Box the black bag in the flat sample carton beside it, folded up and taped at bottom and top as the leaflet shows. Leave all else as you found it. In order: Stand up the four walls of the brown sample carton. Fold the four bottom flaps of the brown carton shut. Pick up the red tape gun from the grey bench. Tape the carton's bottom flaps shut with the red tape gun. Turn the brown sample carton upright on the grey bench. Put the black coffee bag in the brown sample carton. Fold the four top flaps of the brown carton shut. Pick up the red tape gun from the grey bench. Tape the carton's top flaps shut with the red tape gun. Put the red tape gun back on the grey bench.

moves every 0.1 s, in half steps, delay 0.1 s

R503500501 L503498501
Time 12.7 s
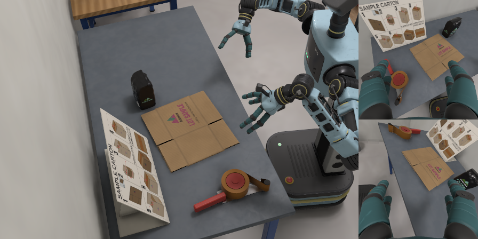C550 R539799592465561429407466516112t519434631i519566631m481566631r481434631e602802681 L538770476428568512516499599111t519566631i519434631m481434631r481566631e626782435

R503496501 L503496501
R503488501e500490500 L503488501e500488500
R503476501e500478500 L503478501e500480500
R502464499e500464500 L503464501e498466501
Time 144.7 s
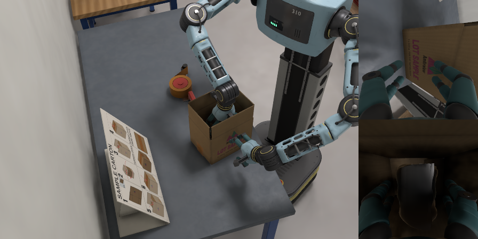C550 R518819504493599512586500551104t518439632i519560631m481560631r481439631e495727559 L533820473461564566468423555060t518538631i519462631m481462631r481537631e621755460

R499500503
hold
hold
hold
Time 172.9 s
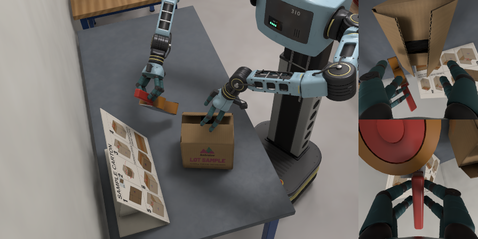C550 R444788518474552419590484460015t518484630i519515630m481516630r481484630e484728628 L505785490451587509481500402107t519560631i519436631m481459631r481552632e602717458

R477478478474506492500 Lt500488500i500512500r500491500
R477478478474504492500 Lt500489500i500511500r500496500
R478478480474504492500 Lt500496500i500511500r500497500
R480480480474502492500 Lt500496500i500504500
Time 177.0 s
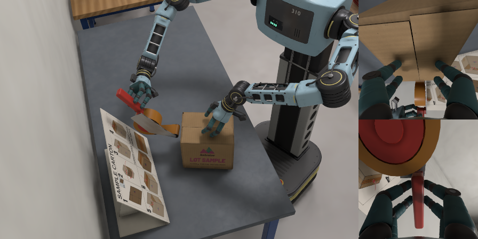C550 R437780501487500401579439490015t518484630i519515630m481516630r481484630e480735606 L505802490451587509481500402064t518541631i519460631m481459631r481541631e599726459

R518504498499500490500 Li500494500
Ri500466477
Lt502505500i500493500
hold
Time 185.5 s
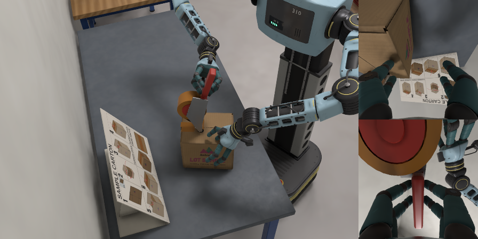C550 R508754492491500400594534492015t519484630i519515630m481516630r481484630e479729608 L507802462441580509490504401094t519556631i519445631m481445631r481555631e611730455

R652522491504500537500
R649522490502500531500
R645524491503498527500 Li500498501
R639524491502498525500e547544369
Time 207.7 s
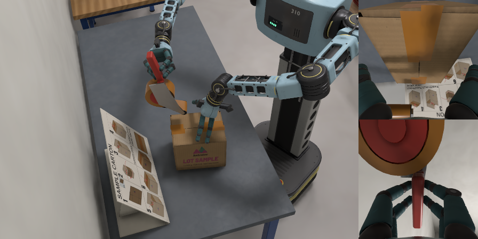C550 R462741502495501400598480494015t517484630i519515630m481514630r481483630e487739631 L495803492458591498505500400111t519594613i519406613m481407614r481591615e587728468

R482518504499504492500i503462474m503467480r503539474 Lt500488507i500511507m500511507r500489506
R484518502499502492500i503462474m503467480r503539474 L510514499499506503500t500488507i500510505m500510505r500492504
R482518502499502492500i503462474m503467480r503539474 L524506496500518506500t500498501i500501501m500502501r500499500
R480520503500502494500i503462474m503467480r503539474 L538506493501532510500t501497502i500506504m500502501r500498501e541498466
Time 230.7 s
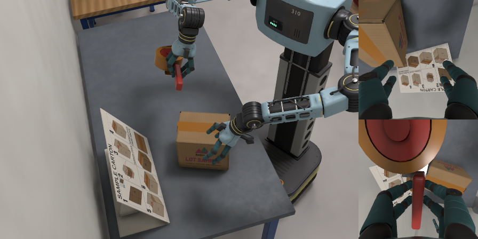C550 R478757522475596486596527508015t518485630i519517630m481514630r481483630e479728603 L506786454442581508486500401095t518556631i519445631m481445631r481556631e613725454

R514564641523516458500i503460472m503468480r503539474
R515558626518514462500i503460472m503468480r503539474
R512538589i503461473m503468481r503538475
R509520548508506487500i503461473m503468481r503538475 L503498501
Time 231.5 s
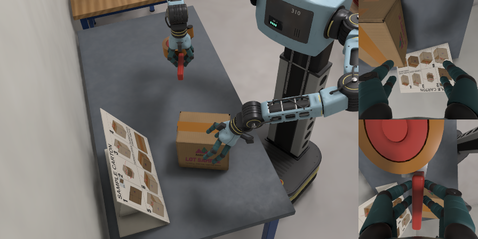C550 R480768546499600499600501500015t517484630i519516630m481514630r481483630e482729622 L506786454442581508486500401095t518556631i519445631m481445631r481556631e613725454

R503496503504500501500i503461473m503468481r503538475
Ri503461473m503468481r503538474
Ri503461473m503468481r503539474
Ri503461473m503468481r503539474
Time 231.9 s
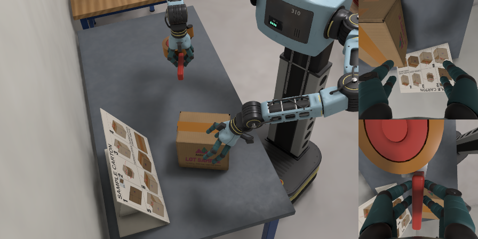C550 R480768546499600499600501500015t517484630i519516630m481514630r481483630e482729621 L506786454442581508486500401095t518556631i519445631m481445631r481556631e613725454

Ri503461473m503468481r503539474 B501501500
Ri503461473m503468481r503538474 B507507500
Ri503461473m503468482r503538475 B516515500
R504498494504500499500i503461473m503468481r503539474 B526524500
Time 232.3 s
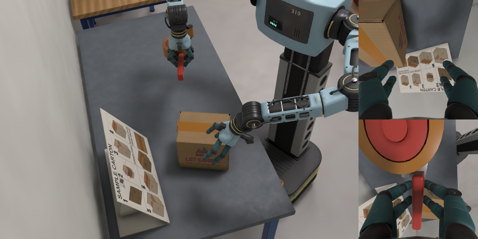C550 R480768545499600499600501500015t517484630i519516630m481514630r481483630e481729617 L506786452442581508486499401095t518556631i519445631m481445631r481556631e613725450

R504498488i503461473m503468482r503539474 B534532501
Ri503461473m503468481r503539474 B541538501
Ri503461473m503468481r503539474 B545542501
Ri503461473m503468481r503539474 B547544500
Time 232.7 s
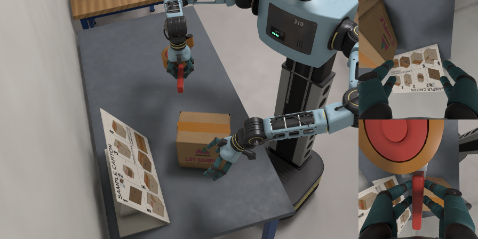C550 R480769523500600500600500501015t517484630i519516630m481514630r481483630e481730594 L505787430442581508486500401095t518556631i519445631m481445631r481556631e612726428

Ri503461473m503468481r503539474 B547544500
Ri503461474m503468482r503539475 B545542500
Ri503461474m503468482r503539475 B540538501
Ri503461473m503468481r503539474 B534532501
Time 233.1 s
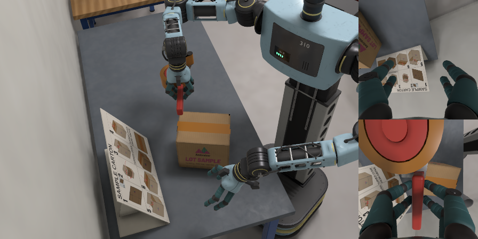C550 R479769499500600500600500501015t517484630i519516630m481514630r481483630e480729575 L505786407442581508486500401095t518556631i519445631m481445631r481556631e612725407

Ri503461473m503468482r503539474 B526524501
Ri503461473m503468482r503539474 B517516500
Rt500523488i503461473m503468482r503539474
Ri503461473m503468482r503539474
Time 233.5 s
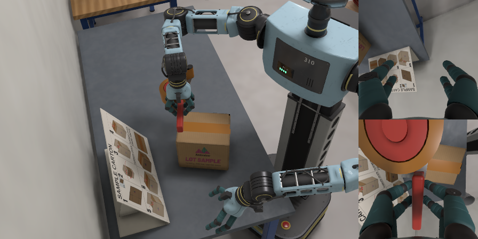C550 R479769482500600501600500501015t517484630i519516630m481514630r481483630e480729558 L505787389442581508486500401095t518556631i519445631m481445631r481556631e612725391

Ri503461473m503468482r503539474
Ri503461473m503468482r503539474
Ri503461473m503468482r503539474
Ri503461473m503468482r503539474
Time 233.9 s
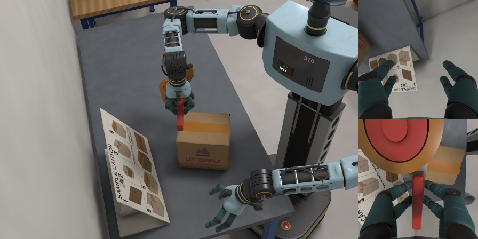C550 R479768484500600500600500501015t517484630i519516630m481514630r481483630e480729558 L505786392442581508486499401095t518556631i519445631m481445631r481556631e612725391

R503496497i503461473m503468482r503539474
Ri503461473m503468482r503539474
Ri503461473m503469482r503539474
Ri503461473m503469482r503539474
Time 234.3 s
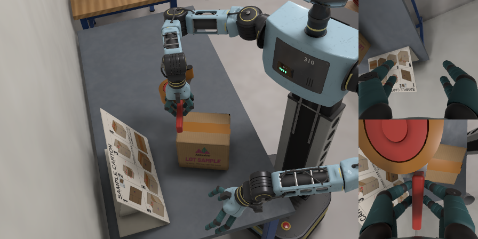C550 R479769483500600500600500501015t517484630i519516630m481514630r481483630e480729558 L505786391442581508486500401095t518556631i519445631m481445631r481556631e612725391

Ri503461473m503469482r503539473
Ri503461473m503469482r503539473
Ri503461473m503469482r503539473
Ri503461473m503468482r503539474
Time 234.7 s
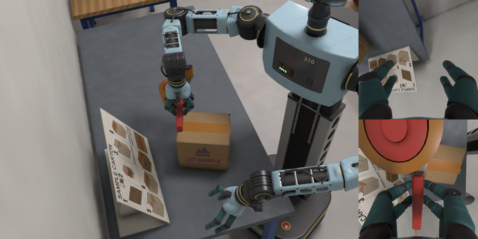C550 R479769483500600500600500501015t517484630i519516630m481515630r481483630e480729558 L505786391442581508486500401095t518556631i519445631m481445631r481556631e612725391

R499496496503502501500i503461473m503468482r503539474
R476498468501508502500i503461473m503468482r503539474
R451500433498516505500i503461473m503468482r503539474
R430504404496522506500i503461473m503469482r503538474
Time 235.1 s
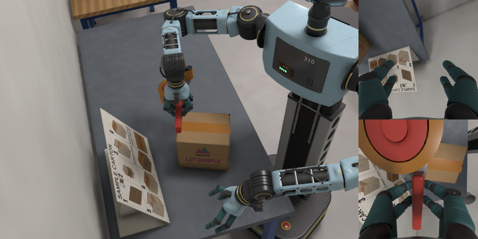C550 R477769481500600500600500499015t517484630i519516630m481514630r481483630e480730557 L505786391442581508486500401095t518556631i519445631m481445631r481556631e612725391

R422506388494528508500i503461473m503469482r503538474
R422510381494530508500i503461473m503469482r503539474
R426514380494534508500i503461473m503469482r503539474
R432522380494536506500i503461473m503469482r503539474
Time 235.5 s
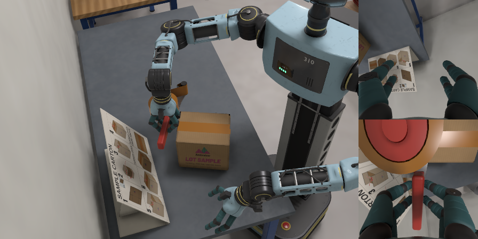C550 R464770464498600497599502485015t517484630i519516630m481515630r481483630e478732542 L504787391442581508486500401095t518556631i519445631m481445631r481556631e612725391

R442530378494540506500i503461473m503469482r503539474
R457542379493544505500i503461473m503469482r503539474
R473552382493548505500i503461473m503469483r503539474
R497566395494550502500i503461473m503469483r503539474
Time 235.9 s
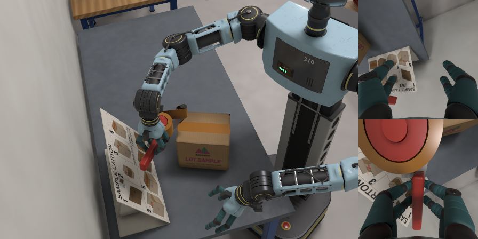C550 R454777443496600494592502461015t517484630i519516630m481515630r481483630e482733518 L505786391442581508486500401095t518556631i519445631m481445631r481556631e612725391

R521576410496550501500i502461473m503469483r503539474
R550586431497548499500i502461473m503469483r503539474e540526435
R573592449497548499500i502461473m503469483r503539474e534536458
R592596467499544496500i502461473m503469483r502539474
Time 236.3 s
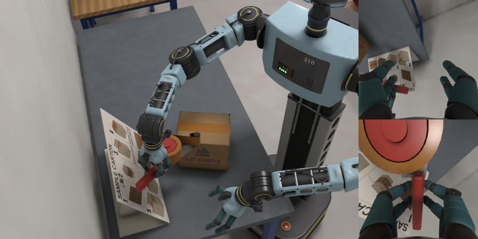C550 R459790430494600493579500438015t517484630i519516630m481515630r481483630e487737507 L505787391442581508486500401095t518556631i519445631m481445631r481556631e612725391

R603596480501542496500i502461473m503469483r502539474
R610594493502538495500i502461473m503469483r502539474
R615590502504536492500i502461473m503469483r502539474
R618586509506532492500i502461473m503469483r502539474
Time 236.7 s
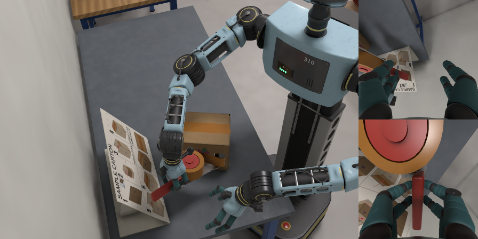C550 R473804427494600494565499424015t517484630i519516630m481515630r481483630e490743506 L505786391442581508486500401095t518556631i519445631m481445631r481556631e612725391

R619584513506530492500i502461473m503469483r502539474
R621580517506528494500i502461473m503469483r502539474
R622580520506526494500i502461473m503469483r502539474
R623578524508526493500i502461473m503469483r502539474
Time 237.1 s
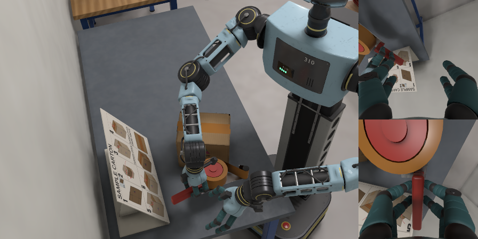C550 R491817428496600497552499415015t517484630i519516630m481515630r481483630e493752507 L505786391442581508486500401095t518556631i519445631m481445631r481556631e612725391

R617576524508524493500i502461473m503469483r502539474
R588580520506518494500i502461473m503469483r502539474e535536492
R551584514i502461473m503469483r502539474
R522578507i502461473m503469483r502539474
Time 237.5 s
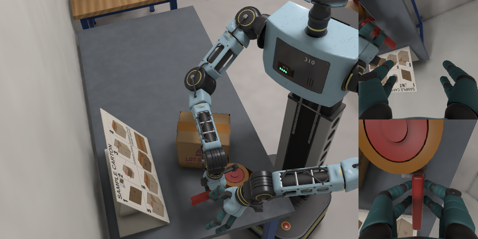C550 R507830431498600500541501409015t517484630i519516630m481515630r481483630e499760506 L505786391442581508486500401095t518556631i519445631m481445631r481556631e612725391

R508566504i502461473m503469483r502539474
R503550503t500524487i502461473m503469483r502539474
R501536504497500499500t500518492i502469482m502476489r502531483
R501520504t500506498i501488496m501491497r501512496
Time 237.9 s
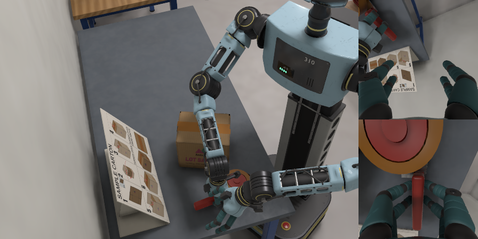C550 R509841432499600501540501408015t517484630i519516630m481515630r481483630e503763505 L505786391442581508486500401095t518556631i519445631m481445631r481556631e612725391

Rt500499500i500501500m500501500r500499500
Rt500497500i500503500m500503500r500497500
Rt500495500i500504500m500504500r500495500
Rt501486500i500513500m500514500r500487500
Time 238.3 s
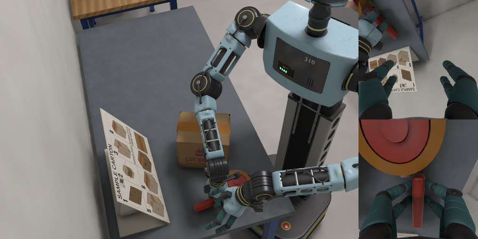C550 R509843432500600500540500408021t517482630i519519631m481518631r481481631e504764505 L505786391442581508486500401095t518556631i519445631m481445631r481556631e612725391

Rr500489500
Rt501492500i500508500m500509500r500493500
hold
hold
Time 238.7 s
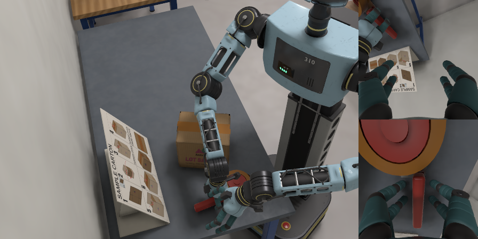C550 R509843432500600500540500408045t518469631i519530631m481530631r481470631e504764505 L505786391442581508486500401095t518556631i519445631m481445631r481556631e612725391

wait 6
R499500504
hold
hold
R499500504
hold
hold
hold
R501486502
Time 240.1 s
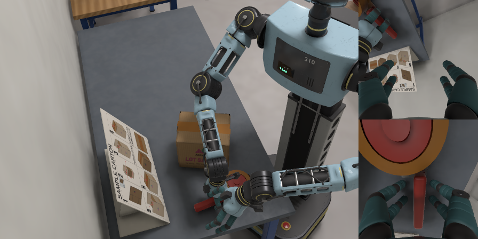C550 R508843432500600500540500408045t518469631i519530631m481530631r481470631e504764505 L505786391442581508486500401095t518556631i519445631m481445631r481556631e612725391

R501470502
R501442502
R501420502
R501398504
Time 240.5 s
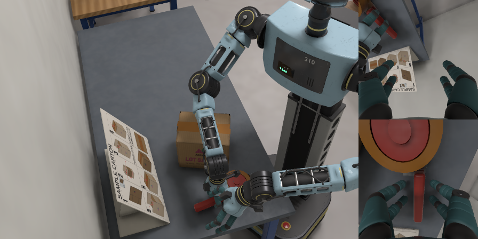C550 R508838432499600499540500408045t518469631i519530631m481530631r481470631e502763506 L505786391442581508486500401095t518556631i519445631m481445631r481556631e612725391

R504384505
R511374513e463460509
R518378521
R518408521
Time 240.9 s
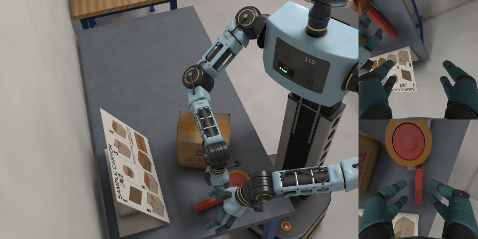C550 R509821433499600499540499408045t518469631i519530631m481530631r481470631e497759508 L505786391442581508486500401095t518556631i519445631m481445631r481556631e612725391

R512446517
hold
hold
hold
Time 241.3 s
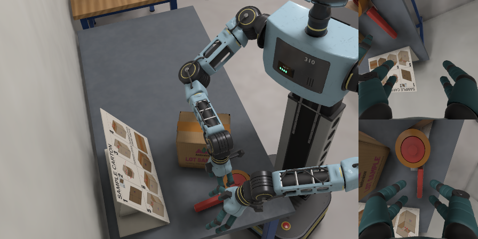C550 R511812435499600499540500408045t518469631i519530631m481530631r481470631e494755510 L505786391442581508486500401095t518556631i519445631m481445631r481556631e612725391

hold
hold
hold
hold
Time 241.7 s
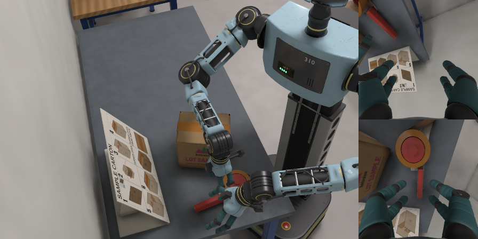C550 R511812435500600500540500408045t518469631i519530631m481530631r481470631e494755510 L505786391442581508486500401095t518556631i519445631m481445631r481556631e612725391

hold
hold
hold
